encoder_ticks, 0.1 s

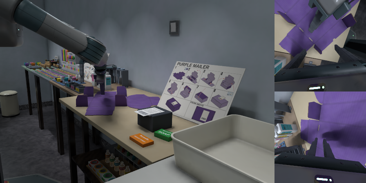R joints 60 12 -93 89 -124 47 -82, 563 163 56, 15 54 -83, -23 -80 -56, 24. L joints 72 52 -97 117 76 -71 17, 487 232 118, -5 -14 -99, -76 -64 13, 128. Torso joints 820. Base. Camera 312 -1297 386, 31 92 -22, 95 -32 0
2727,2187,994,3066,633,2585,1115,24,2871,2637,946,3379,2914,1243,2241,128,820,0,0,2048

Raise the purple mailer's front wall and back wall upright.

2707,2166,986,3001,637,2546,1080,24,2889,2631,923,3383,2893,1233,2124,128,820,0,0,2048
